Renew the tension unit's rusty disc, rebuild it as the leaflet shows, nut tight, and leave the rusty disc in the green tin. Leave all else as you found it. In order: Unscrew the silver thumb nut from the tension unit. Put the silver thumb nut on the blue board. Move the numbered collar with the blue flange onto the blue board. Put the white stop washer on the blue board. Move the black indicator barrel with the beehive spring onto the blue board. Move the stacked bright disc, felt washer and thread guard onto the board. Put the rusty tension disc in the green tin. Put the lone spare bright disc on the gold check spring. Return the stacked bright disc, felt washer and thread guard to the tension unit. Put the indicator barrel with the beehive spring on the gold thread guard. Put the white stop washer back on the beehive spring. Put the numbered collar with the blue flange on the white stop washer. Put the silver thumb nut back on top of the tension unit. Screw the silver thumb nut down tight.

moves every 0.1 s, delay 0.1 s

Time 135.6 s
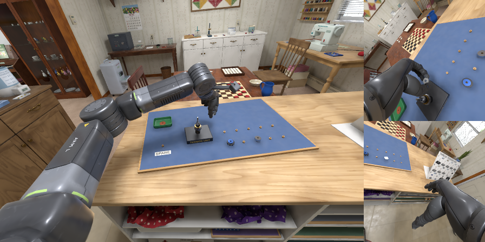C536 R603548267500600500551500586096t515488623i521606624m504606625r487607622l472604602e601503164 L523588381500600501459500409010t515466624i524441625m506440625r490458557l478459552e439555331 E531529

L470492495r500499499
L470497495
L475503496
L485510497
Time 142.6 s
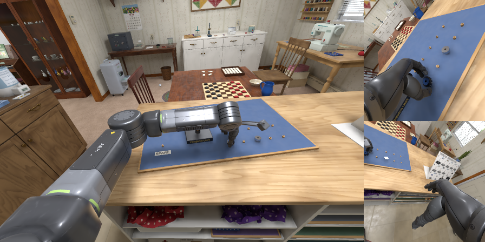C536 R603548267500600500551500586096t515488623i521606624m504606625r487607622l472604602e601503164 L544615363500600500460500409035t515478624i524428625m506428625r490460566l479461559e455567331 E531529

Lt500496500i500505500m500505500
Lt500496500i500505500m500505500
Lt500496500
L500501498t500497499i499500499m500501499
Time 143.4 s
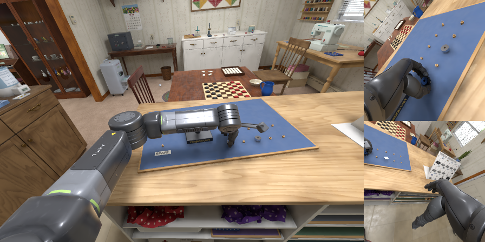C536 R603548267500600500551500586096t515488623i521606624m504606625r487607622l472604602e601503164 L545616363500600500459500409024t515473624i524434625m506433625r490460563l479461557e455567331 E531529

L499483499r500500497
L494476501t500490498l500500498
L488473504r500500497l500500498
L482473507e487486501
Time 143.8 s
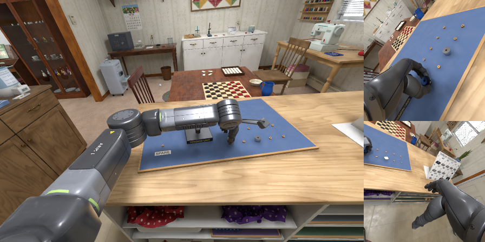C536 R603548267500600500551500586096t515488623i521606624m504606625r487607622l472604602e601503164 L543609364500600500460500409024t515473624i523434625m507433625r490460560l479461554e452564331 E531529

L479474508i500504499r500499497l500499498
L477475510
L477475510
L478475509r499499499l500499499
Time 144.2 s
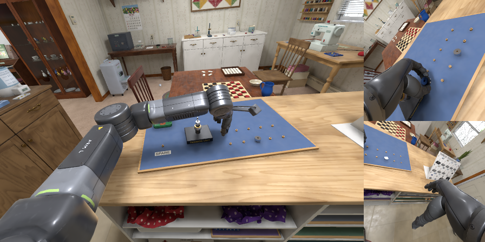C536 R603548267500600500551500586096t515488623i521606624m504606625r487607622l472604602e601503164 L535599368500600500459500409024t515473624i524434625m507433625r490459557l479460552e445559331 E531529

L478475509
L477477510
L475479511r500499499l500499499
L473483511
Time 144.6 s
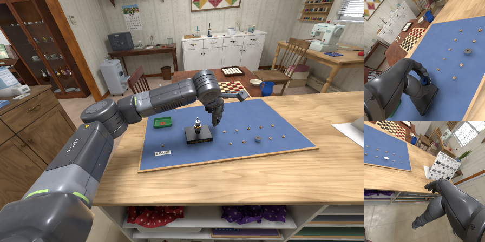C536 R603548267500600500551500586096t515488623i521606624m504606625r487607622l472604602e601503164 L526590372500600500459500409024t515473624i524434625m507433625r490458557l478459551e438556331 E531529

L471487512e483495497
L469493513e481497496
L471499513e483500496
L479507508
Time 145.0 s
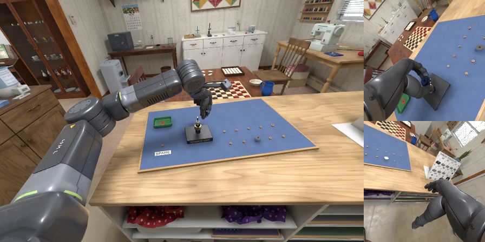C536 R603548267500600500551500586096t515488623i521606624m504606625r487607622l472604602e601503164 L515585378500600500459500409024t515473624i524434625m507433625r490458556l478458551e429554329 E531529

L489512504
L497510500
hold
hold
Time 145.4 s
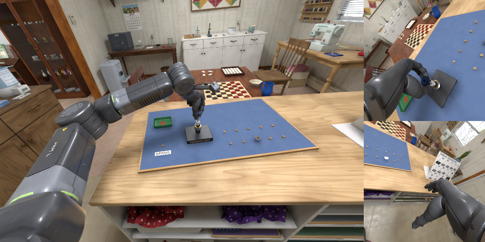C536 R603548267500600500551500586096t515488623i521606624m504606625r487607622l472604602e601503164 L510589380500600500459500409024t515473624i524434625m507433625r490458556l478458551e427556328 E531529

hold
L500501498
L501503498
L501504498
L501504498
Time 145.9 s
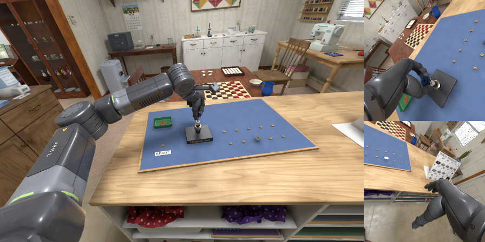C536 R603548267500600500551500586096t515488623i521606624m504606625r487607622l472604602e601504164 L510589380500600500459500409024t515473624i524434625m507433625r490458556l478458551e427556328 E531529

L500504498
L500504498
hold
hold
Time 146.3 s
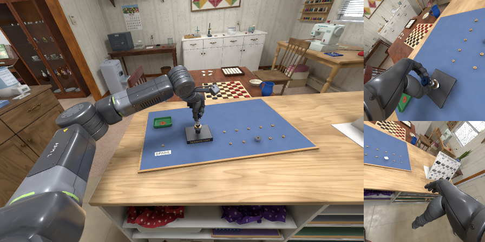C536 R603548267500600500551500586096t515488623i521606624m504606625r487607622l472604602e601503164 L511591380500600500459500409024t515473624i524434625m507433625r490458556l478458551e427557328 E531529

hold
L500503498
L500506498
L500507498
L500505498
